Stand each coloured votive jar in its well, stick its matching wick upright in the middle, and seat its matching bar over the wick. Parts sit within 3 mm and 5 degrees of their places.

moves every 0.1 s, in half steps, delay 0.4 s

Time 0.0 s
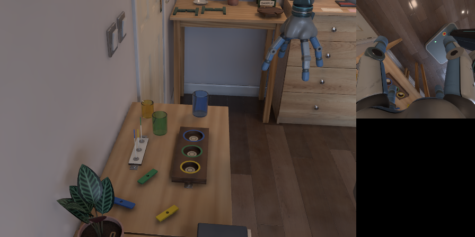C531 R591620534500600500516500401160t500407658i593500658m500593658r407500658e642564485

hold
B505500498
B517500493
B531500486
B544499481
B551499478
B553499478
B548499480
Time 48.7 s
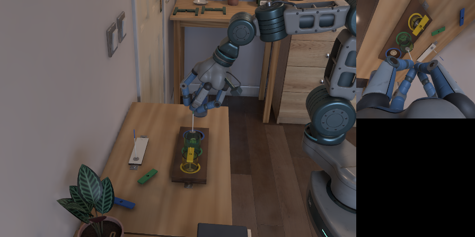C531 R510635491457590510412456518019t500481657i508500656m500519657r492500657e609564476

R496560500501500497500
R498568501
R500560500
R502544499
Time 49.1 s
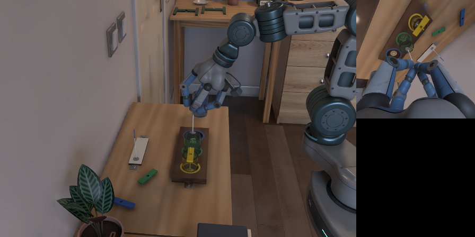C531 R510636491457590509412456519019t500481657i508500656m500519657r492500657e608564476

R500530500
R500522500
R500510500
hold
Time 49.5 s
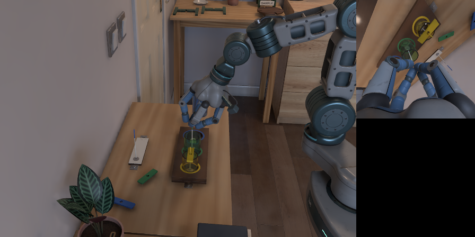C531 R510650491459590510411457518019t500481657i508500656m500519657r492500657e603564476

hold
hold
Ri507500500r493500500
hold
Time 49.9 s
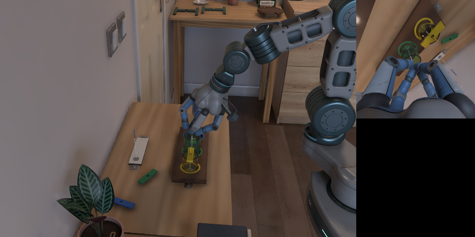C531 R510654491458590510412457518019t500481657i508500656m500519657r492500657e601564476

Ri507500500r493500500
Ri507500500r493500500
Ri507500501r494500501
Ri505500501
hold
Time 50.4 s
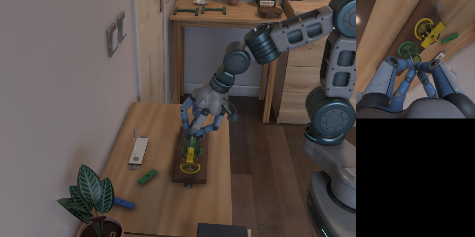C531 R510654491458590510411457518019t500481657i512500656m500519657r488500656e601564476

hold
hold
R500484500t500490500i509500500m500510500r490500500
R497466499498502501500
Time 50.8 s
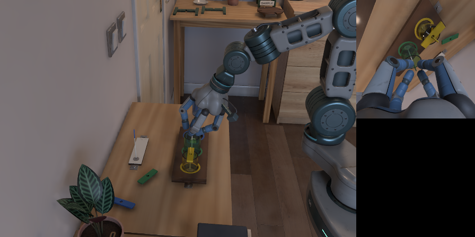C531 R510654491458590510411457518019t500481657i519500657m500519657r481500657e601564476

R491446493491508499500
R479440485480518499500r497500500
R463468474469534498500
R451504464457546496500e440504512
R444526458455552490500
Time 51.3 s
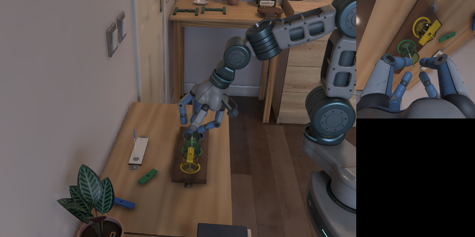C531 R509649491458590509412457520036t500472657i527500657m500527657r472500657e603564476

R445530460455554486500
R441532457458554482500
R442534459461556479500
R444534458466556475500
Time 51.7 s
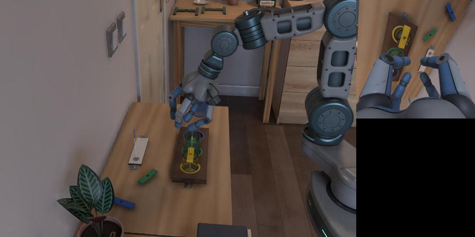C531 R501645484462592497421469553039t500471657i529500657m500529657r471500657e597564477

R444538458472556473500
R450554462479550474500
R460566471485540478500
R476558484491524489500
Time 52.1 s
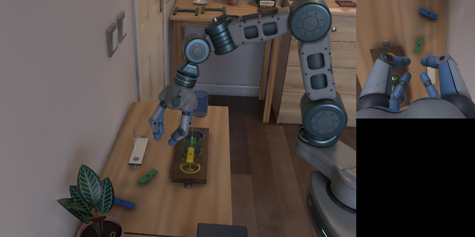C531 R489652475472594483448500586039t500471657i529500657m500529657r471500657e577567478

R491542493497510497500
R499520498500504500500
hold
hold
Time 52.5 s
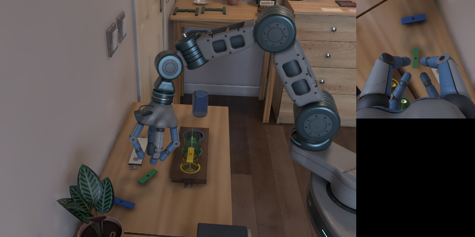C531 R479664467483596476481520596039t500471657i529500657m500529657r471500657e558573477

R502500499
hold
R500502500
R500510500
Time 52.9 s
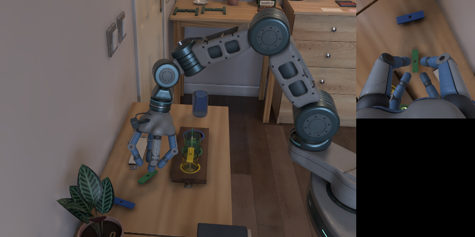C531 R479668467483596476484521597039t500471657i529500657m500529657r471500657e554575477

R500522500
R499526498
R500524500
R502520499
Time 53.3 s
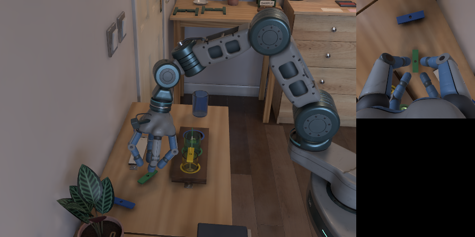C531 R479668467482596477484521597039t500471657i529500657m500529657r471500657e554575477

R500516500
R500508500
hold
hold
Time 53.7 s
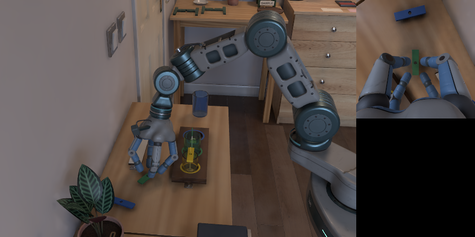C531 R479674467483596476484521596039t500471657i529500657m500529657r471500657e552576477

R500502500t500504500i496500500m500496500r504500500
R500504500
Rt500504500m500496500r504500500
R500504500t500504500i496500500m500496500r504500500
Rt500504500i496500500m500501500r499500500
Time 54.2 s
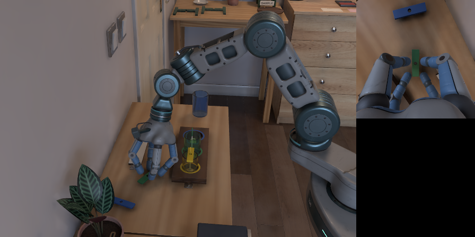C531 R479675467482596477484521597039t500471657i529500657m500529657r471500657e552577477

R500500500i496500500
R501488502500498500500t500501499i498500499m500497499r503500499
R506470504500496500500t500501499i497500498m500494498r506500498
R517452515500492500500t500502499i497500498m500492498r508500498e529490512
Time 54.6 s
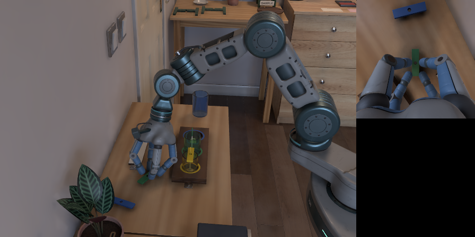C531 R479675467482596477484521597030t500476657i525500657m500525657r475500657e552577477

R528440527500486500500i497500499m500494498r506500498
R543426543500478500500
R553420552499472498500i499500500
R561420559499468498500
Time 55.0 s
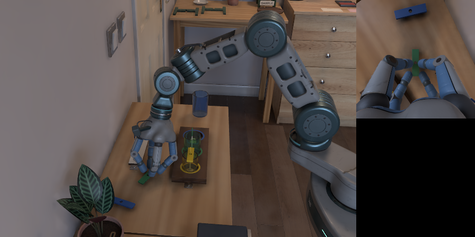C531 R480672467483596476483521596026t500479656i521500656m500524657r476500657e553576477

R564422560499466498500
R563424559497466499500
R561432559497468499500
R561468559499470498500
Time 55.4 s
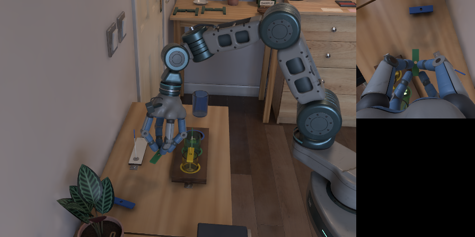C531 R488657475486596475468520593024t500480656i518500655m500523657r477500657e563572482

R556508553501472497500
R537532532499480498500
R516538513e516508519
R503526501
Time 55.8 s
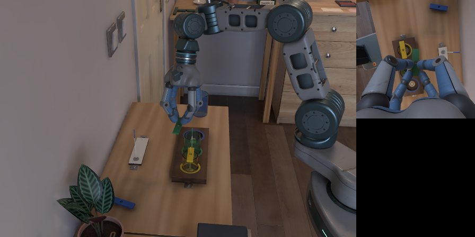C531 R502641488492595471447520582024t500480656i518500655m500523657r477500657e569571488

R500510500
hold
hold
hold
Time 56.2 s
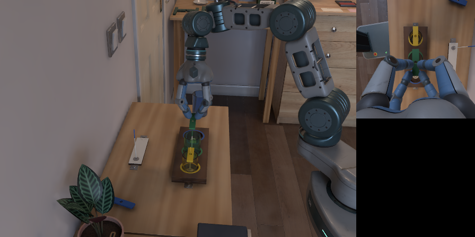C531 R510645496497596471436521574024t500480656i518500655m500523657r477500657e572573493

R500512500
R499526498
R501532497
R499532498
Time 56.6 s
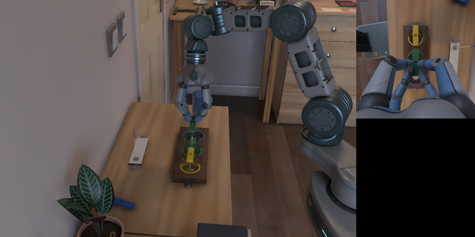C531 R510646496497596471436521574024t500480656i518500655m500523657r477500657e573573494

R500530500
R501524502
R500520500
R499516498
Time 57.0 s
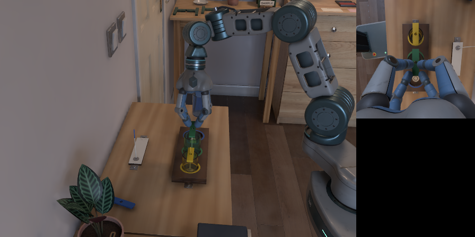C531 R510652495498596470436521574024t500480656i518500655m500523657r477500657e574573494

R500510500
hold
hold
hold
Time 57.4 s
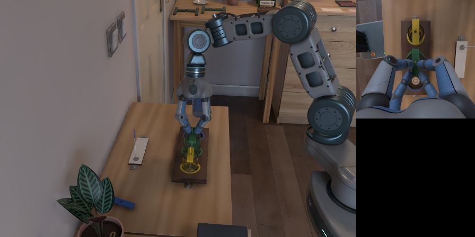C531 R510657495497596471436521574024t500480656i518500655m500523657r477500657e574574494

Rt500499500i501500500m500496498r504500498
R499500498t500495501i505500501m500500499r500500499
Rt500491501i510500502m500505500r495500500
Rt500491501i511500502m500507501r493500501
Rm500506501r493500501
Rr496500501
Rm500501500r499500500
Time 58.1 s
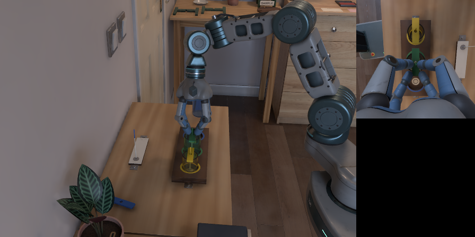C531 R510658495497596471436521574026t500479656i519500655m500524657r477500657e574574494

R500498500
hold
hold
hold
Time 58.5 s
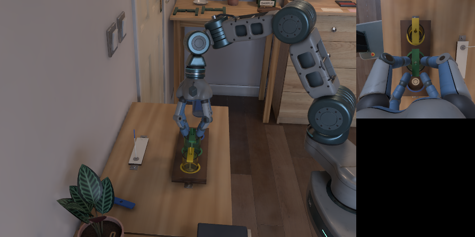C531 R510658495497596471436521574041t500470657i530500657m500530657r469500657e574574494

R500484506500506500500t500488500i512500500m500512500r488500500
R504468516498516501500t500485500i515500500m500515500r485500500
R507466534496534502500
R510470550496552500500t500494500
R512480562494566500500
R512486566495572504500
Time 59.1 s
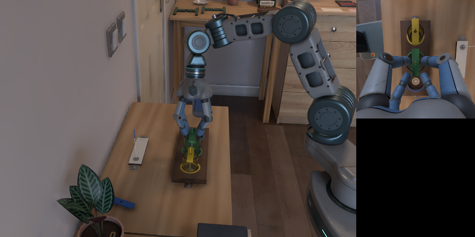C531 R510656496497596471437521575046t500467657i532500658m500532657r468500657e574574494

R515492567495572504500e548490506
R515494567495572504500e546492503
R513496568498574505500e541488494
R513496568498574505500
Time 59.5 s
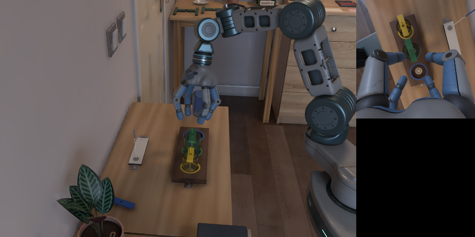C531 R511650505485595471468523592071t500455657i545500658m500545657r455500657e580571496

R514496566499572507500
R513496568500572506500
R512496566500572506500
R511496565500572506500
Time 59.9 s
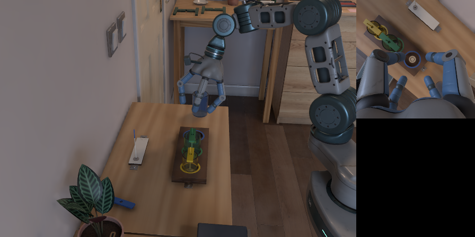C531 R514649521469593481520526594071t500455657i545500657m500545657r455500657e589569496

R511496565502574506500
R511498565504572505500
R507502560503568503500
R507504553503562503500e483502494
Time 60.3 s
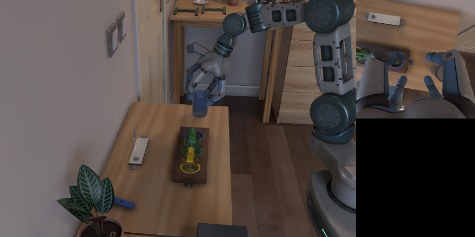C531 R516648536459591500565530570071t500455657i545500657m500545657r455500657e595567492

R503508540505546502500
R502510525505528502500
R500510511502514499500
hold
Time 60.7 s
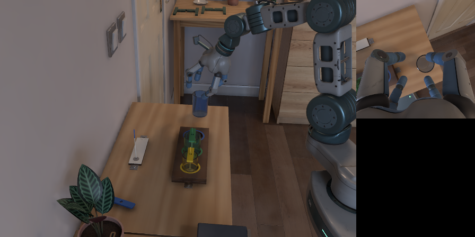C531 R519648550461589522591532528071t500455657i545500657m500545657r455500657e594566489

hold
hold
hold
R497518499
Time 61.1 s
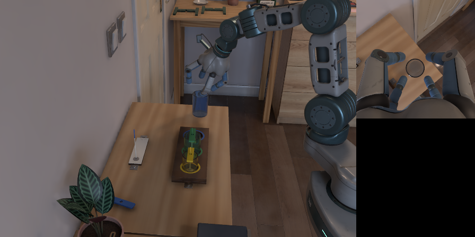C531 R520650557467588533594533505071t500455657i545500657m500545657r455500657e591566489

R497538497
R498550496
R501552497
R502542499
R500530500
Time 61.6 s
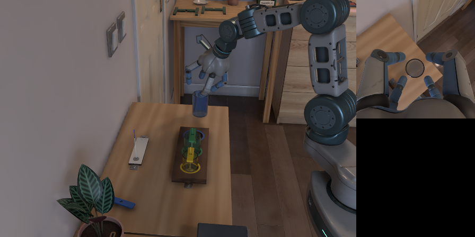C531 R520651557467588533594533505071t500455657i545500657m500545657r455500657e590567489

R500514500501500502500
R500504500
hold
hold
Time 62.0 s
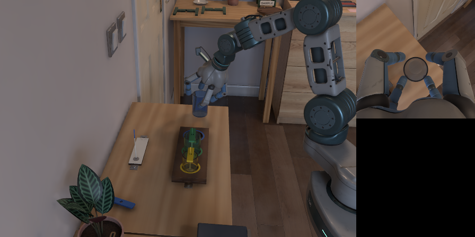C531 R519662556467589533594533505071t500455657i545500657m500545657r455500657e587568492

Rt500505500i495500500m500495500r505500500
hold
Rt500505500i495500500r505500500
Rt500505500i495500500m500495500r505500500
Rt500505500i495500500m500495500r505500500
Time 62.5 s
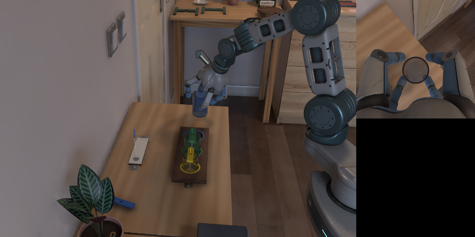C531 R519663557467588534594534505071t500455657i545500657m500545657r455500657e586568493

Rt500499500i499500500m500499500r505500500
Rt500502499i496500499m500497499r503500499
Rt500506498i491500497m500492497r507500497
Rt500509497i486500496m500487496r511500496
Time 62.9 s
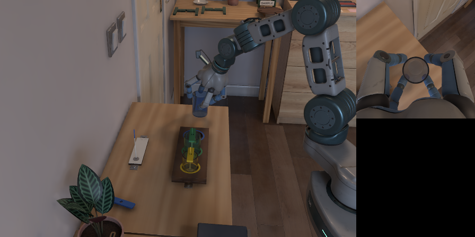C531 R519663557467588533594534505061t500460657i540500658m500540657r460500657e586568493

Rr512500496
hold
hold
R500494496
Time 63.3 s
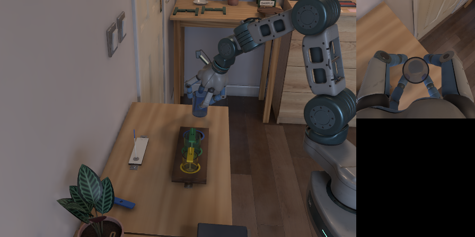C531 R519663557467588533594533505058t500462657i538500657m500539657r462500657e586568493

R499480492500496500500
R496468474500490500500
R492462449499482498500
R488464423499472498500
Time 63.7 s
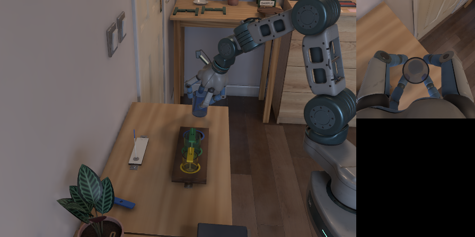C531 R519663556467588533594533505057t500462657i538500657m500538657r463500657e586568493

R484470407499466498500
R484478398497464499500e535492469
R483482395497462497500e532494474
R485488400498464496500e525496477
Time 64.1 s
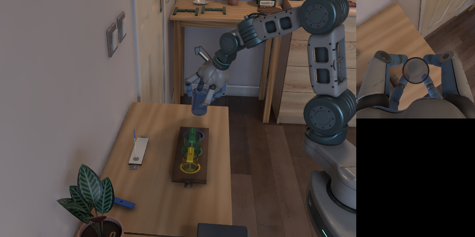C531 R518657548464589530593533515057t500463657i538500657m500538657r463500657e590566488

R485496409499468498500
R486508430497474499500
R493518457497484499500
R497520482499492498500
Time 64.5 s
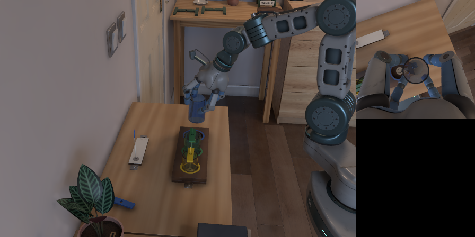C531 R515652526459589519586532539057t500463657i538500657m500538657r463500657e597564481

R497510493
hold
hold
R503498501
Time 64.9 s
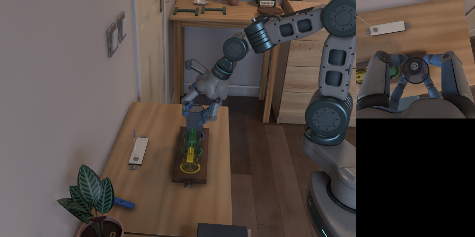C531 R513655513458590511580531552057t500463657i538500657m500538657r463500657e599564478

R502504499
R501512497501500502500
R499518498
R500518500
R500518500
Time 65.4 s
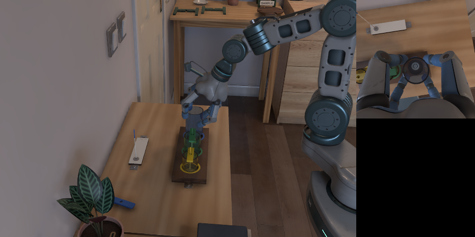C531 R512656513458590511579531553057t500463657i538500657m500538657r463500657e598564478

R500516500
R500510500
hold
hold
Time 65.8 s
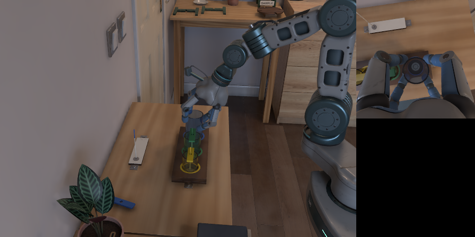C531 R512659513457590511579531553057t500463657i538500657m500538657r463500657e597564479

R500500500
hold
Rt500503499i494500498m500494498r506500498
Rt500501500i501500500m500501500r499500500
Rt500498500i502500500m500502500r498500500
Rt500496500i504500500m500504500r496500500
Rt500496500
Ri504500500r497500500
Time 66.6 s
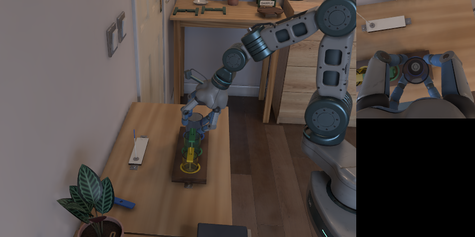C531 R512661512457590511579531553059t500462657i539500657m500539657r461500657e595564479

Rt500498500m500502500r497500500
hold
R500490500
R500472500t500499500
R499442498502498499500m500501500
R497414497502494499500
R483414490510478498500
R466442479521452494500
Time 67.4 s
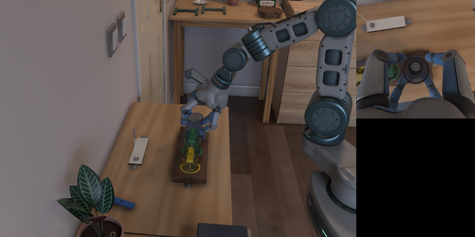C531 R512661513457590511579531553068t500457657i544500657m500544657r456500657e596564479

R451472470529434492500
R449490469531428492500
R449498469534428493500
R449500469534428493500
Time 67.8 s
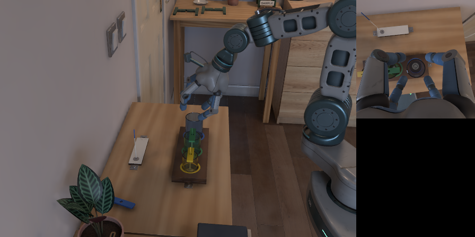C531 R511645512457589511575529560069t500456657i544500657m500544657r456500657e601564476

R449500469532428493500e463504509
R450500468532428493500
R451500470532428493500
R448500467533428495500
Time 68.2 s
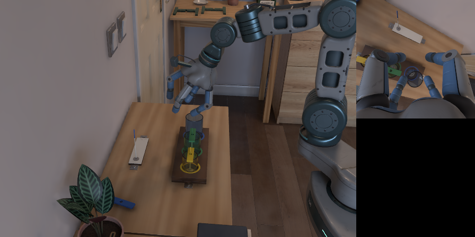C531 R500641505457590510535507593070t500456657i544500657m500544657r456500657e594564476

R449502469533428495500
R451500470533428495500
R451500470533428495500
R449500469533428495500
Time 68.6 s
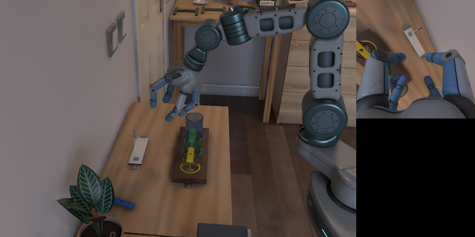C531 R489641498457590508482483597070t500456657i544500657m500544657r456500657e585565477

R451500470531430496500
R454502471529434497500
R462508476525444498500
R474518485519462499500
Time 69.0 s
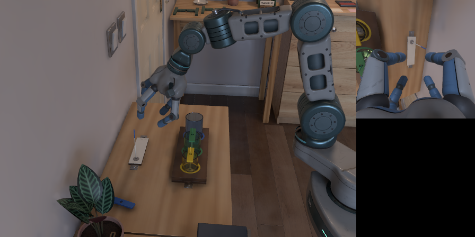C531 R478642492457590506435464567070t500456657i544500657m500544657r456500657e576567476

R485516491511478500500
R494508496
hold
hold
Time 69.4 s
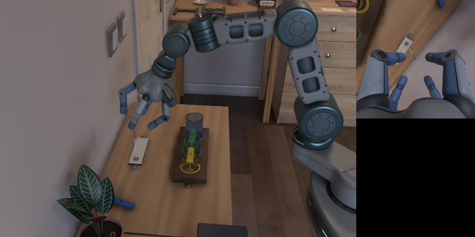C531 R469643486457590504412457520070t500456657i544500657m500544657r456500657e567569474

R501504502t500505500i494500500m500495500r505500500
R500506500t500511500i488500500m500489500r511500500
R502508499i488500500m500489500r511500500
R502508499t500510500i488500500m500489500r511500500
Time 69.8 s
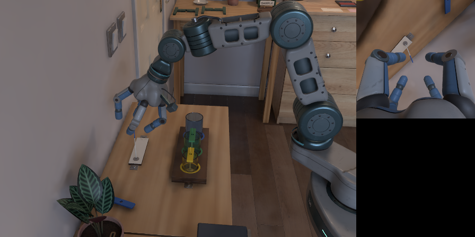C531 R467645484456590504411456509070t500456657i544500657m500544657r456500657e565570474

R500508500t500510501i488500500m500489500r511500500
R500508500t500510501i488500500m500489500r511500500
R500508500t500510500i495500500m500489500r511500500
R500506500t500506500i495500500m500495500r504500500
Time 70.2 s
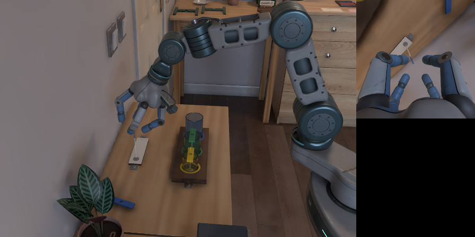C531 R467646484456590504411456509050t500466657i533500657m500535657r466500657e565570474

R500506500t500504500i497500500m500496500r504500500
R499506498t500505498i490500497m500493497r507500497
R500506500t500501500i498500500m500498500r502500500
R500506500
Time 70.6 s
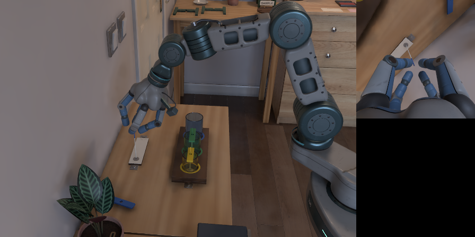C531 R467648485456590505411456509025t500478658i522500658m500522657r478500657e564570474

R500506500
R500506500
R500506500
R500504500
